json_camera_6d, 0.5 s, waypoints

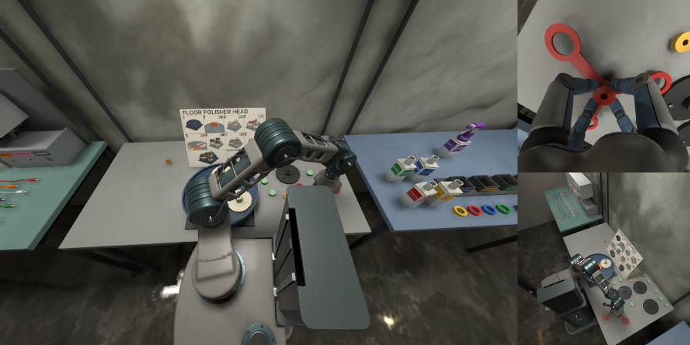R 284 104 800, 0 61 79, -10 -79 61, 32, tips 0 -25 156, 26 0 157, 0 26 157, -25 0 157. Base. Head -90 52. Camera 740, 0 -62 -79
{"arm": {"position": [0.284, 0.104, 0.800], "rotation": [-0.995, 0.082, -0.063, -0.103, -0.786, 0.609], "gripper": 0.032, "thumb": [0.000, -0.025, 0.156], "index": [0.026, 0.000, 0.157], "middle": [0.000, 0.026, 0.157], "ring": [-0.025, 0.000, 0.157]}, "base": [0.000, 0.000, 0.000], "head": [-1.569, 0.906]}

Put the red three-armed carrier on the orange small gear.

{"arm": {"position": [0.122, 0.045, 0.733], "rotation": [-0.969, -0.197, 0.150, 0.247, -0.761, 0.600], "gripper": 0.017, "thumb": [0.000, 0.001, 0.141], "index": [-0.014, 0.000, 0.129], "middle": [0.000, -0.016, 0.129], "ring": [0.015, 0.000, 0.129]}, "base": [0.000, 0.000, 0.000], "head": [-1.567, 0.906]}
